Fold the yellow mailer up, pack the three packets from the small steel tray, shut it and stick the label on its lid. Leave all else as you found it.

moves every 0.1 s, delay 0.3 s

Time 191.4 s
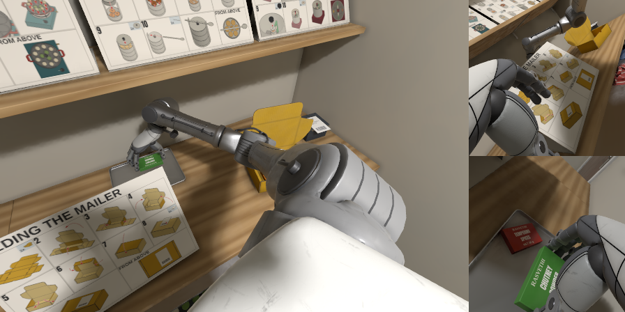C546 R424652388497600504412500453086t511503634i524606636m506603635r489603631e522608359 L394617214514591540469542415084t510500634i526399635m507399635r489456571e406532110 E446546

R554496503498515499500t497514500r501495501
R552495500498515499500t497513500i499496501m500493500r501496500
R547495494499516499500t496513500
R542494489499517499500t496513500
R536494483499518500500t496514500i500498500
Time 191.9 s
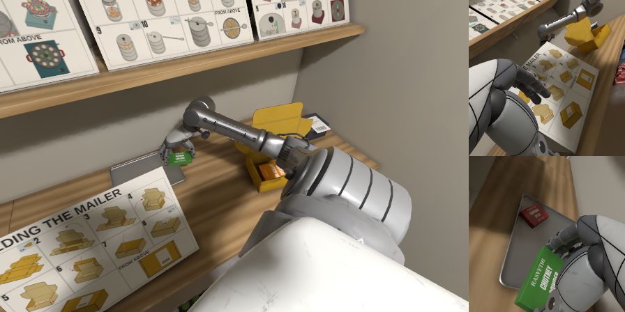C546 R453650391499600501402499478086t511503634i525607636m506603635r489603631e552610356 L394617214514591540469542415084t510500634i526399635m507399635r489456571e406532111 E446546

R532493478500519500500t496514500r500495501e533510471
R530494476500519499500t496514500e528513469
R530494476500519499500t496514500i500499501m500492500
R530494476499519500500t496514500r500496500
R531494477500519500500t495513500i500498501
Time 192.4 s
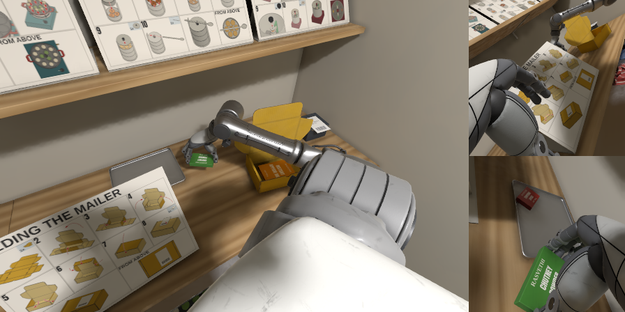C546 R474647384499600500401499510085t511502634i525605637m506603635r489603631e575612344 L394617214514591540469542415084t510500634i526399635m507399635r489456571e406532111 E446546

R533495480500519499500t495513500
R536495484500520499500t495514500
R540497491499519499500t495514500m501493500
R545498498499519500500t495514500e519504464
R549500504500519499500t495514500
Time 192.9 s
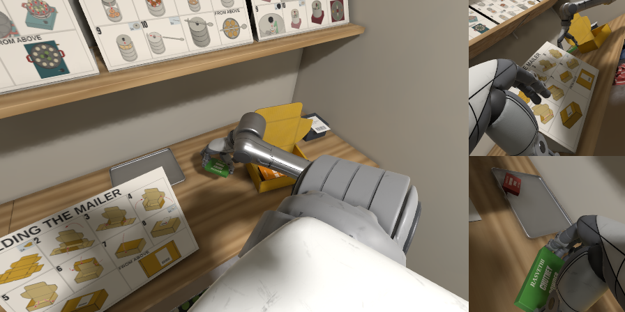C546 R490644373499600500410499544086t511502634i525606637m506603635r489603631e589618326 L394617215514591540469542415084t510500634i526399635m507399635r489456571e406532111 E446546

R550501508500520499500t495514500
R548501511500520498500t495514500
R545502513501519498500t494514499m500493500
R540503515501519497500t494514499
R537504517501519496500t494514500
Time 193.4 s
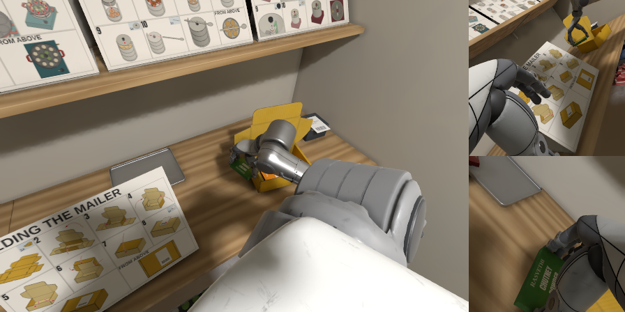C546 R513642373499600500432500573086t511502634i525606637m507603635r489603631e599619307 L394617215514591540469542415084t510500634i526399635m507399635r489456571e406532111 E446546

R534504519502519496500t494514500
R532504518502518496500t494514500
R520502511501511497500t494514500
Rt494514500
Rt494514500
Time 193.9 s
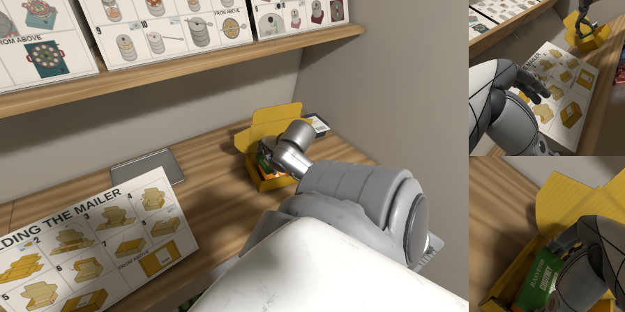C546 R534644382504600501461500592086t511502634i525606637m507603635r489603631e601620299 L393617215514591540469542415084t510500634i526399635m507399635r489456571e406533111 E446546

Rt494514500r501496501
R500500500t494514500i500498500
Rt494514500
Rt493514500r500497500
R501500500t494515500
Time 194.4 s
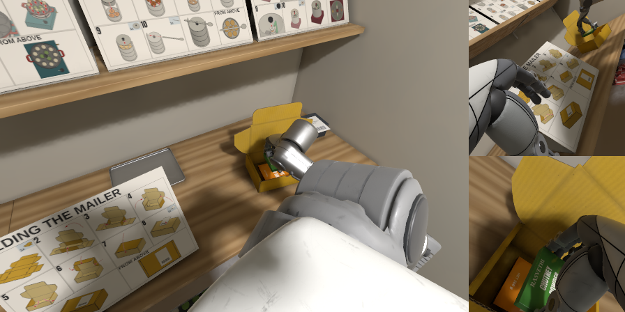C546 R539644384507600502470500596086t511502634i525606637m507603635r489603631e600621298 L393617215514591540469542415084t510500634i526399635m507399635r489456571e406533111 E446546

Rt494516500m500495500
R500500500t494516500
Rt494516500r500497500
Rt494516500i501500500
R501505502t493516500
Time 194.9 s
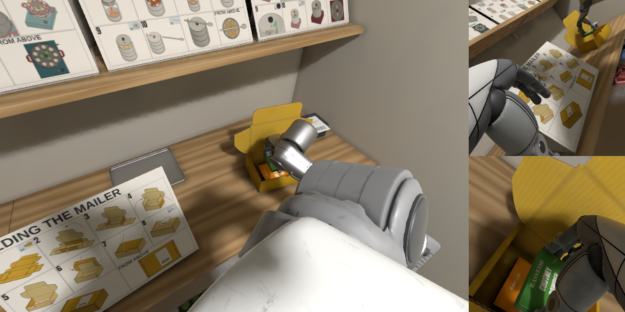C546 R539644385507600502470500595086t510501634i525604637m507602635r489602632e600621298 L393617215514591540469542415084t510500634i526399635m507399635r489456571e406533111 E446546

R498515507t493516500
R497523510t493516500
R498527508t493516500
R500527504t493515500
R500525501t493515500
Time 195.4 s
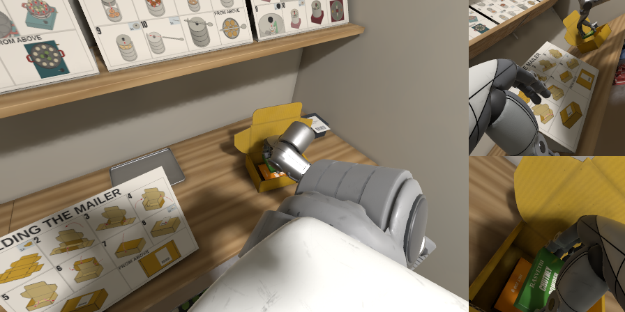C546 R538649387507600502470501595086t511501634i526605637m507602635r489602631e599622299 L393617215514591540469542415084t510500634i526399635m507399635r489456571e406533111 E446546

R501520499t493515500
R501515499t493515500
R501510500t497508500m500497500r500498500
Rt500501500m500499500r500500501
R501501500t500499500i500501500m500501500r500501500
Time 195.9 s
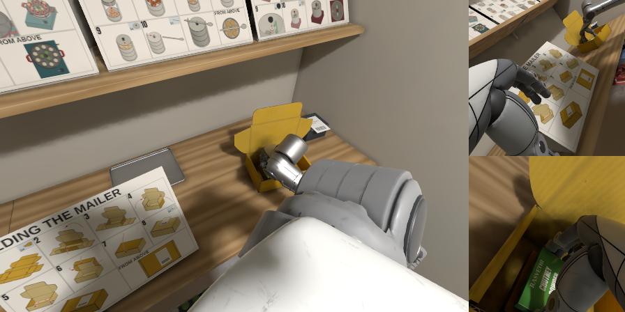C546 R537661389507600502470501595086t511501634i526605637m507602635r489602631e595626296 L394617215514591540469542415084t510500634i526399635m507399635r489456571e406532111 E446546

Ri500502499r500501500
Rt500500501i500503499m500502500r500501500
Rr500502500
Rt500498500i500503499m500503500r500503500
hold
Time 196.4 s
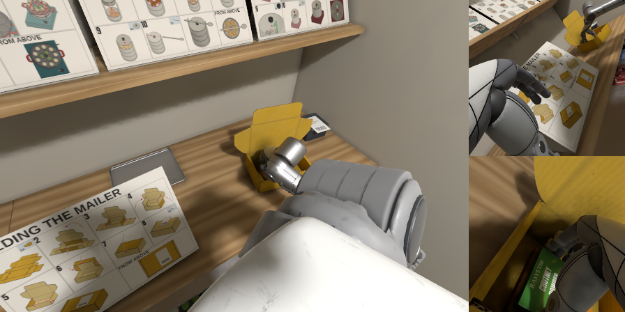C546 R537664389507600502470500595089t510499633i526605637m507603635r489603632e594627295 L393617215514591540469542415084t510500634i526399635m507399635r489456571e406532111 E446546

Rt500497500m500503500r500503500
Rt499496500i499502500r500503500
Ri499503500
Rt500499500
Ri499500500
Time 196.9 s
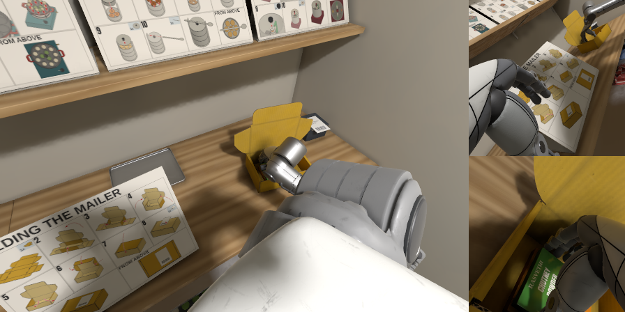C546 R537663389507600502470500595096t510496634i526609636m507607635r489607632e594627295 L393617215514591540469542415084t510500634i526399635m507399635r489456571e406533111 E446546

Ri500499500
hold
Ri500499500
hold
R502499499
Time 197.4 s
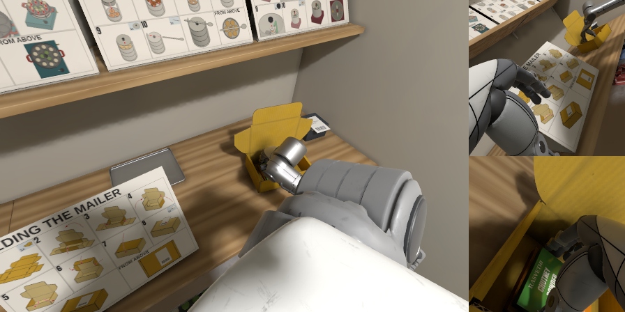C546 R537663389507600502470500595098t509494634i525608636m507608635r489609632e594627295 L393617215514591540469542415084t510500634i526399635m507399635r489456571e406532111 E446546

hold
R501499499i501505498
hold
hold
R501478499i500505498
R501456498t500501500i500506498m500499500r499499500
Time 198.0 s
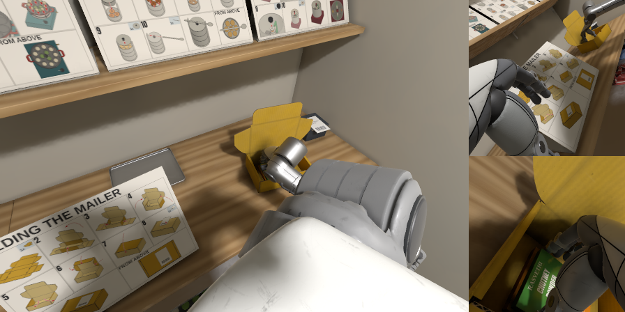C546 R538663388507600502470500595096t509494634i525604637m507608635r489609632e595627295 L393617215514591540469542415084t510500634i526399635m507399635r489457571e406532111 E446546

R500448493t500502500i500503498r499498500
R495455488500498500500
R480471485499493501500
R463487483499488502500i500504498
R453497482499486502500
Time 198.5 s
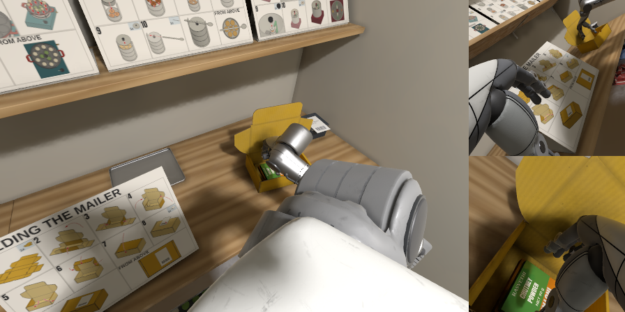C546 R537647387507600502470500595094t510496634i525604637m507607635r488607632e598623299 L393617215514591540469542415084t510500634i526399635m507399635r489456571e406532111 E446546

R451500482498485502500t500501500i500508498
R450501482498484502500t500505501i500506499m500499500
R450501482499484503500t500499500i501506498
R450501485499484503500t500499500i500499500
R451502491498484502500t500499500i500501500
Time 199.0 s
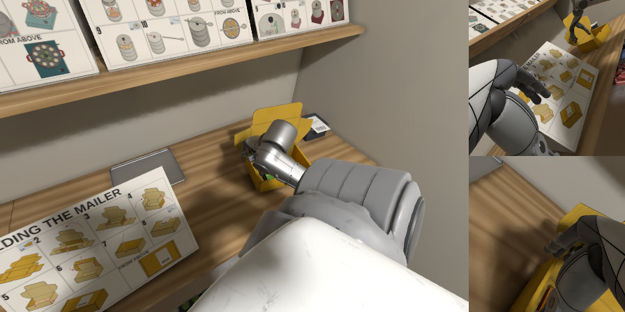C546 R516642378504600501450501586094t510497634i524607637m507607635r488607632e594624306 L393617215514591540469542415084t510500634i526399635m507399635r489456571e406532111 E446546

R453504502498484502500t500507501i500497501m500498500
R455505513499483502500t500499500i500497500m499500500
R457507523500483502500t500501500i500499500m500499500
R459507530500482501500t500506500i500498500m500498500
R459508532500482501500t500514501i500495501m500496500
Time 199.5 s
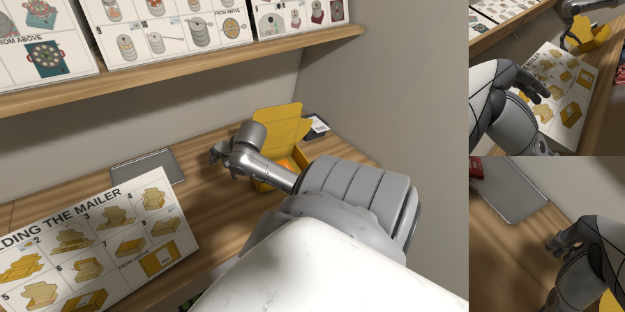C546 R490644373501600500427501568090t510500635i525608636m507605635r488607632e583626319 L394617215514591540469542415084t510500634i526399635m507399635r489456571e406532111 E446546

R458507530500483501500t499495499i500499499m500502500
R457506520499485500500m500503500
R455505509497486500500
R453503497496488499500
R452502487495490498500t500499500
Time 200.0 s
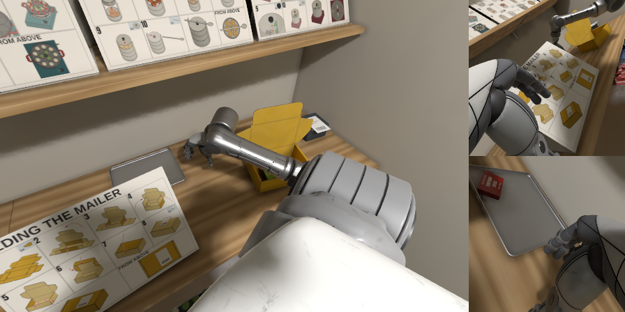C546 R468648387502600499409502542085t511503635i525604636m507604636r488607632e568621339 L394617214514591540469542415084t510500634i526399635m507399635r489456571e406532111 E446546

R451502480495491497500e450501511
R451502478494491497500e448500508
R450502478494491497500e447497506
R451501478494491497500e447495505
R451501478494491497500
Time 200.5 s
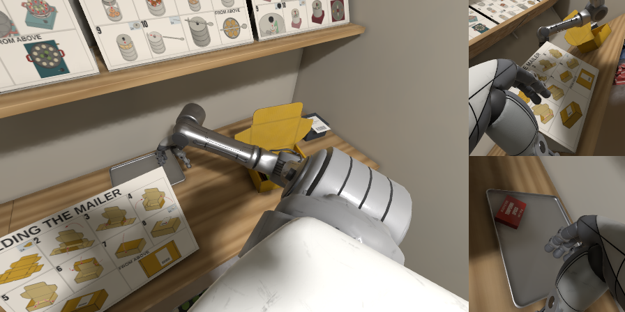C546 R443650382507599491403509523094t510496634i525606635m507606635r488607632e545619349 L394617214514591540469542415084t510500634i526399635m507399635r489457571e406532111 E446546

R451501477494491497500
R451501477494491497500
R455502479495492497500
R472500487497495498500
R491499495
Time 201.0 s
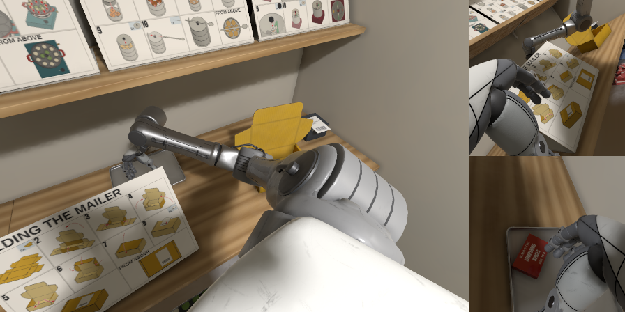C546 R417652369517597482402518504094t510496634i525606635m507606635r488607632e518616351 L394617214514591540469542415084t510500634i526399635m507399635r489456571e407532111 E446546

hold
hold
hold
hold
R500500500e500495504
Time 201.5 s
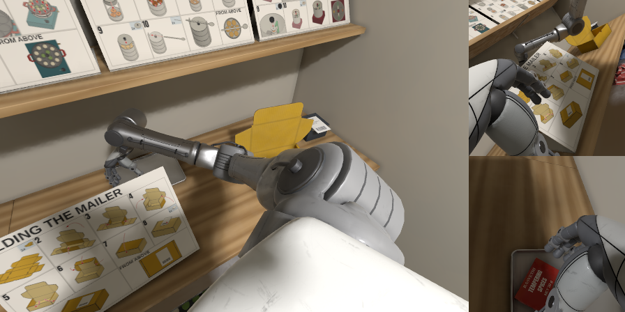C546 R408652365521596479402521498094t510496634i525606635m507606635r488607632e504612350 L394617214514591540469542415084t510500634i526399635m507399635r489456571e407532111 E446546

R500499500e504487512
Re507481518
Re508478520
Re505481516
R502499500
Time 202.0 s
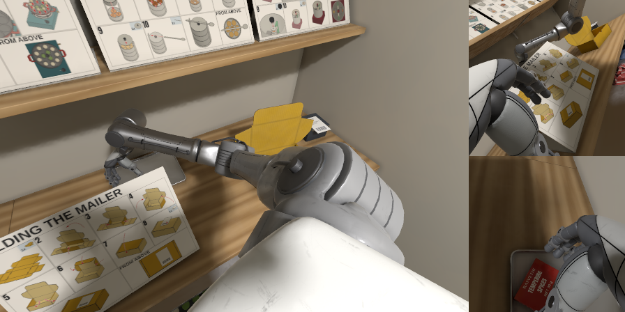C546 R407652365521596480402521498094t510496634i525606635m507606635r488607632e505610352 L394617214514591540469542415084t510500634i526399635m507399635r489457571e407532111 E446546

hold
hold
hold
hold
R501509500500502507500
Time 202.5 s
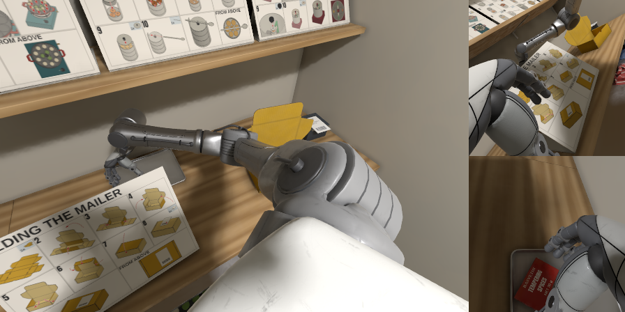C546 R407652365521596480402521498094t510496634i525606635m507606635r488607632e507603359 L394617214514591540469542415084t510500634i526399635m507399635r489456571e407532111 E446546

R500518499500504513500
R501522499500504514500
R500521498501503511500
R500520499501502507500
R501518499500501504500
R501516500
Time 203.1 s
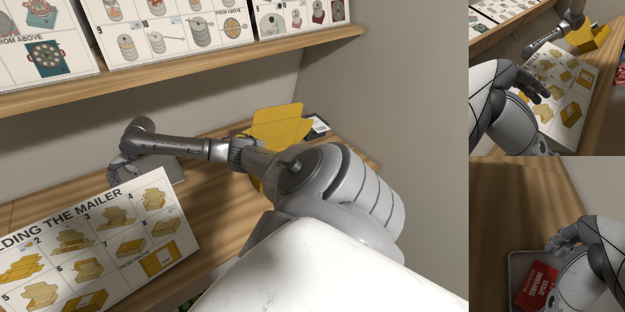C546 R406658364507597479400507502094t510496634i525606635m507606635r488607632e514610356 L394617214514591540469542415084t510500634i526399635m507399635r489456571e407532111 E446546

R501514500
R501508500
hold
hold
Rt500501500i500497500m500498500
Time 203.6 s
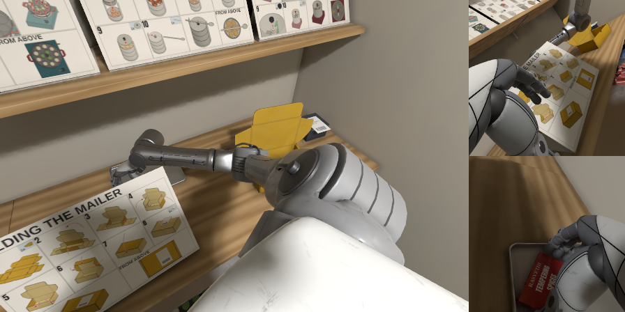C546 R406668364500598479400500503094t510496634i525606635m507606635r488607632e516615352 L394617214514591540469542415084t510500634i526399635m507399635r489456571e407532111 E446546

Rt501504500i500494500m500495500r500496500
Ri500494500m500495500
Rt501504500i500494501m499494501r500496500
Rt501504500i500494501m499494501r500496500
Rt501504500i500495500r500496500
Rt501504500m500495500r500496500
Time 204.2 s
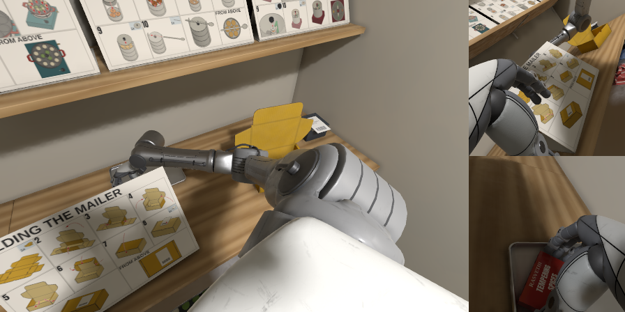C546 R405668364499598479400500503086t510500634i525600635m507604635r488604632e516615352 L394617214514591540469542415084t510500634i526399635m507399635r489457571e407532111 E446546

Rt500499500i500503500m500495500r500495500
Ri500503500m500495500r500495500
Rm499495500r500495500
Rm499495500r500495500
Rm500495500r500501500
Rm500495500r500501500
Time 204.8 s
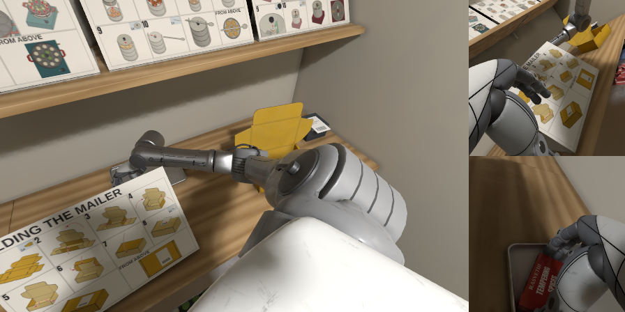C546 R405668364499598479400499503081t511501634i525598636m507599635r488597631e516615352 L394617214514591540469542415084t510500634i526399635m507399635r489457571e407532111 E446546

Rm500495501
Rt500503500i500498500m500499500r500499500
Rt500510501i500495500m500498500
Rt501516501i500493501m500497500r500498500
Rt500515500i500494500m499496500
Rt500514500i500494500m499493500r500497500
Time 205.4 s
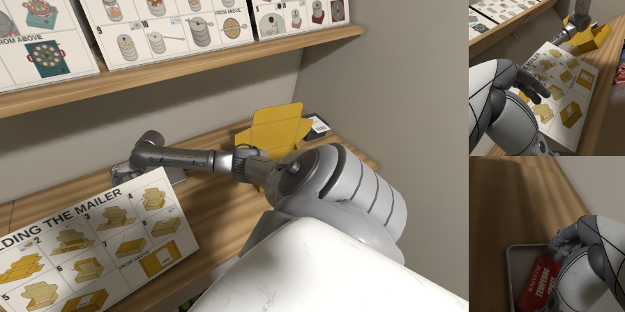C546 R405668364499598479400500503079t510501634i525597635m507594635r488596631e516615352 L394617214514591540469542415084t510500634i526399635m507399635r489456571e407532111 E446546

Rt500513500
Rt500513500m500493500
Rt500513500
Rt500514500
Rt500514500
R502499500t500514500
R502494500t500514500
R502487500t499514500
R501477500t499514500
R501472499t499514500
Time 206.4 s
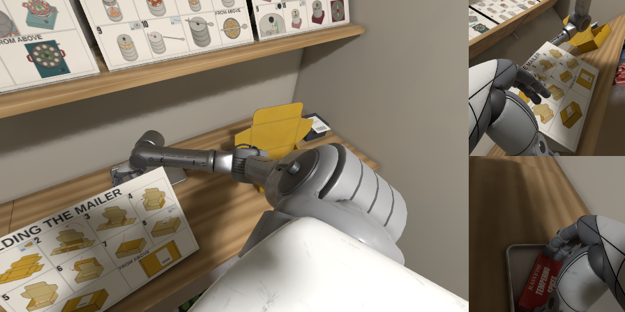C546 R405668364499598479400500503075t511504634i525594636m507595635r488595631e516615352 L394617214514591540469542415084t510500634i526399635m507399635r489456571e407532111 E446546

R501480499t499514500
R501492500t499514500
Rt499514500
Rt499514500
R504498501t499514500
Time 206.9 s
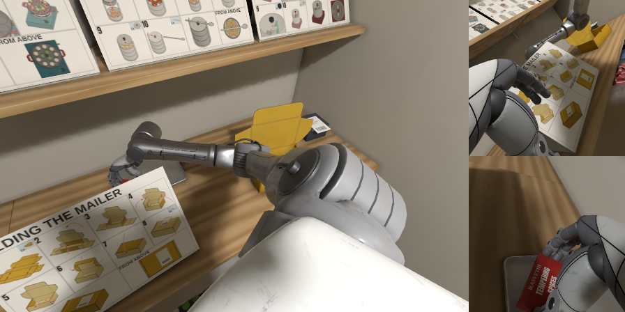C546 R406659364499598479400500503074t511504634i525594636m507595635r488595631e517612354 L394617214514591540469542415084t510500634i526399635m507399635r489456571e407532111 E446546

R513488505501502500500t499514500
R525480510503505500500t499514500
R539483517504507499500t499514500
R548491520504508499500t499514500
R552495523504509499500t499514500
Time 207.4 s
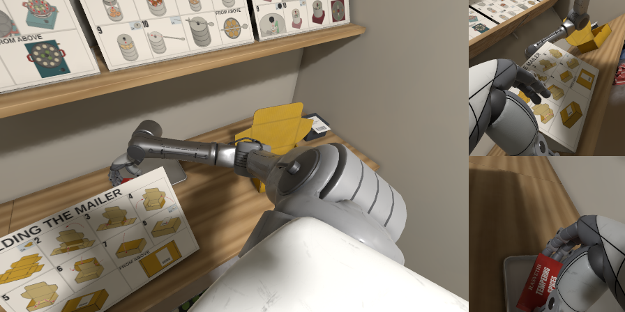C546 R408657365500598480400500505074t511504634i525594636m507595635r488595631e519612355 L394617214514591540469542415084t510500634i526399635m507399635r489457571e407532111 E446546

R552496523505509499500t499514500
R551496522505509498500t499514500
R550496522505509498500t499514500
R550496522505509498500t499514500
R551496521505509498500t498514500r501497500
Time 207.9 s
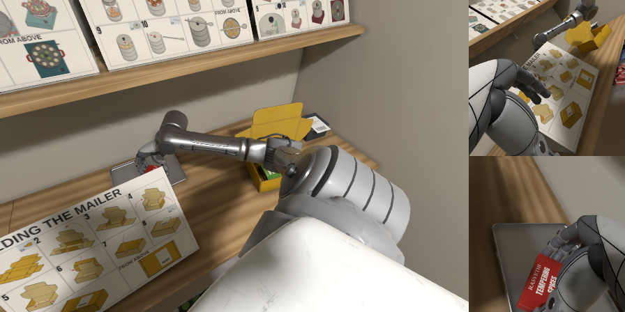C546 R430651376498599488402500520074t511504634i525594636m507595635r488595631e541610357 L394617214514591540469542415084t510500634i526399635m507399635r489456571e406532111 E446546

R551496516504509499500t498514500
R549495509503510499500t498514500
R547494496503513499500t498514500r500497500
R546492484502515499500t498514500
R545491474501516499500t498514500
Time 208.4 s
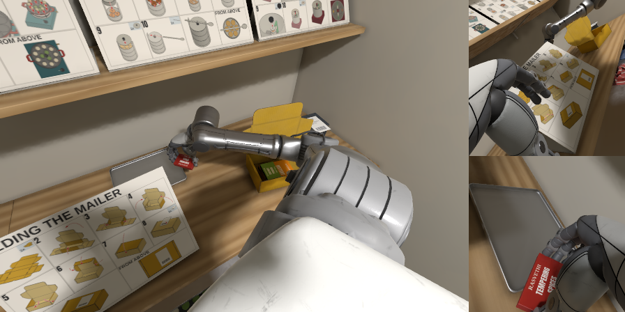C546 R456649387499600497407500536074t511504634i525594636m507595635r489595631e565605355 L394617214514591540469542415084t510500634i526399635m507399635r489456571e406532111 E446546

R543491468500517499500t498514500
R543492468499517499500t498514500
R544493472499516500500t498514500
R547494481499515501500t498514500
R550497492498514501500t498514500
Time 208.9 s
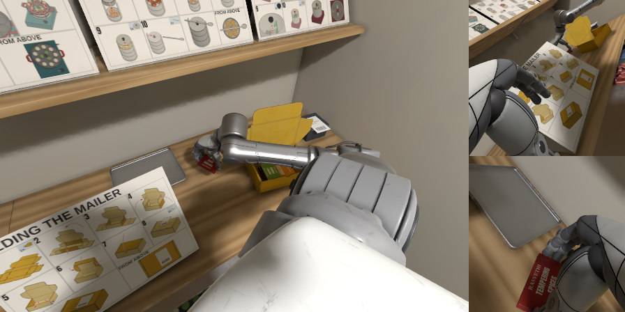C546 R480645380499600500419499559074t511504634i525594636m507594635r489595631e586606342 L394617214514591540469542415084t510500634i526399635m507399635r489456571e406532111 E446546

R552499503497513502500t498514500
R553501511497512503500t498514500
R554501515497511504500t498514500
R555501516498510504500t498514500
R555501516498510504500t498514500
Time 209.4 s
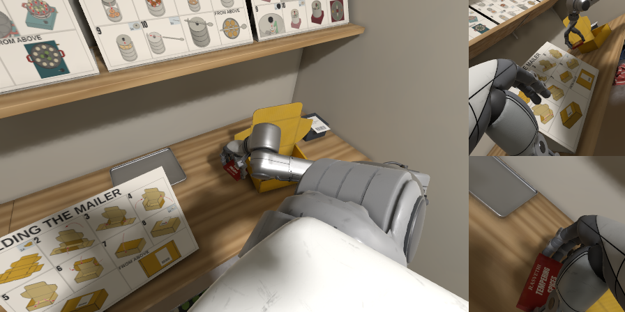C546 R505643373496600498438499578074t511504634i525594636m507594635r489595631e605604323 L394617215514591540469542415084t510500634i526399635m507399635r489456571e406532111 E446546

R554501516498511504500t498514500
R554501516498511504500t498514500
R555501516498511504500t498514500
R555501516498511503500t498514500
R551500515498510503500t498514500
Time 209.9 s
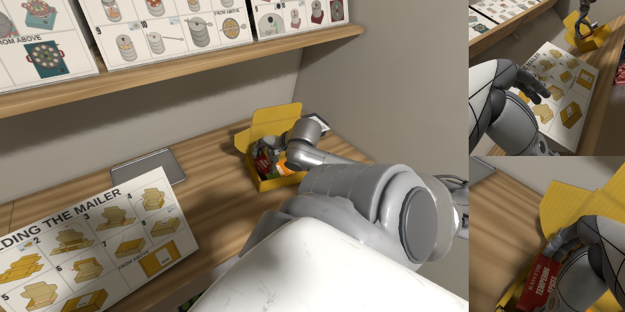C546 R532643382488599495454499589074t511504634i525594636m507594635r489595631e619595305 L393617215514591540469542415084t510500634i526399635m507399635r489456571e405533111 E446546

R532500509499507502500t498514500
R512500503t498514500
R501500500t498514500
Rt498514500
Rt498514500
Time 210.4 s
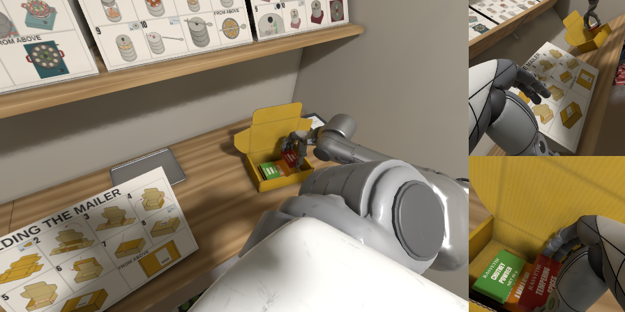C546 R557644389480598494470500595074t511504634i525594636m507594635r489595631e625587296 L393617215514591540469542415084t510500634i526399635m507399635r489456571e405533111 E446546

Rt498514500
Rt498514500
R500500499t498514500
Rt498514500
Rt497514500
Rt497514500
Rt497514500
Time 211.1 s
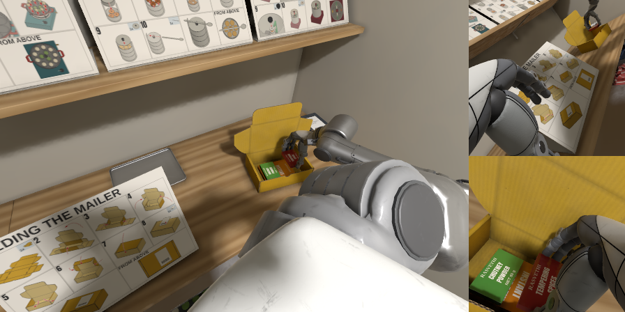C546 R557644389480598494471500596074t511504634i525594636m507594635r489595631e625588296 L393617215514591540469542415084t510500634i526399635m507399635r489456571e405533111 E446546

R499504504t497514500
R498514511t497514500
R498522514t497514500
R498526511t497514500m500494499
R499527506t497514500
R500526502t497514500
R500521500t497514500
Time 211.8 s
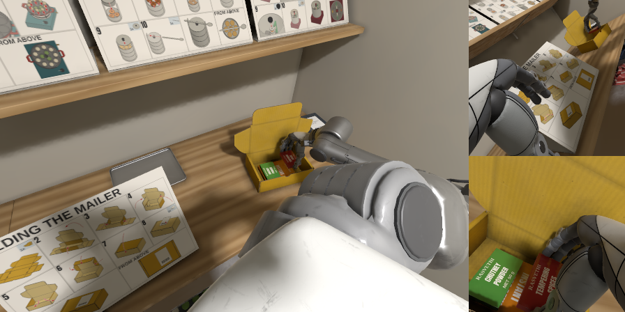C546 R556649393480598494471500596074t511504634i525594636m507594635r489595631e622591299 L393617215514591540469542415084t510500634i526399635m507399635r489456571e405533111 E446546

R500516499t497514500
R501510499t499507500i500497500m500497500r500499500
R501504500t500501500i500499500m500499500r500499500
Rt500499500i500501500m500501500r500501500
hold
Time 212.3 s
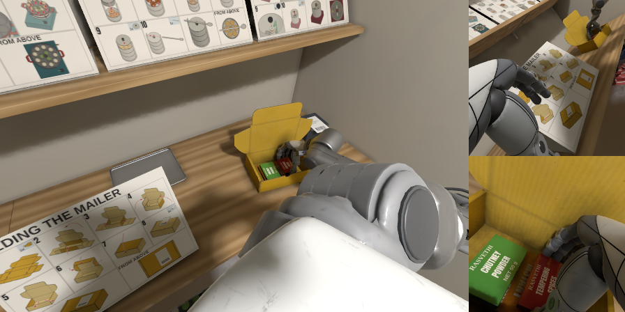C546 R555662395480598494471500596074t511504634i525594636m507594635r489595631e618599299 L393617215514591540469542415084t510500634i526399635m507399635r489456571e405533111 E446546

Rt500500501i500502500m500501500r500502500
Ri500502500m500502500r500502500
Rt499496500i500505500m500506500r500505500
Ri500506500m500507500r500507500
Ri500505500
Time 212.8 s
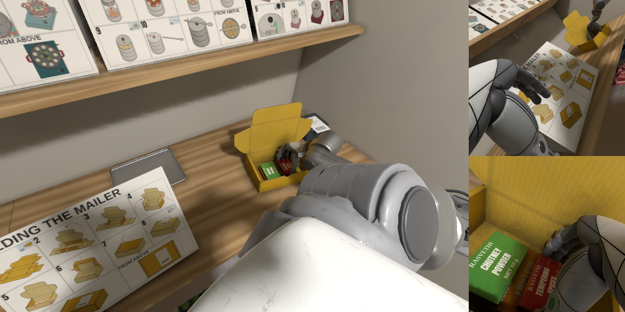C546 R555663395480598494471500596079t510501634i525596636m507596635r489596631e618599299 L393617215514591540469542415084t510500634i526399635m507399635r489456571e405533111 E446546

Rt500500499
Rt500502500
hold
Rm499500500
hold
hold
